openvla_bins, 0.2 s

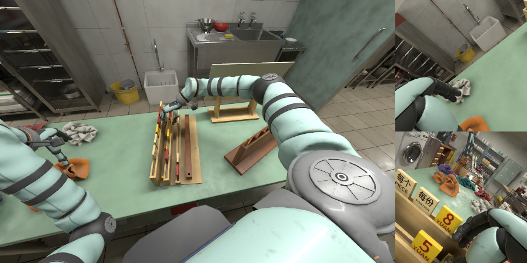R -135 -42 633, -16 79 59, -97 -3 -22, 21, tips 13 22 104, 20 56 105, 5 56 105. L -404 57 407, -4 64 77, 48 69 -55, 81, tips 13 10 103, 18 -89 104, 3 -90 105. Base. Head -29 46. Camera 605, 4 -64 -77

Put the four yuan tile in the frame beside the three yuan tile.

123 120 140 128 130 131 67 128 128 128 128 128 128 128 128 128 128 128 128 128 128 128 255 128 128 128 128 128 128 128 128 128 128 128 128 128 128
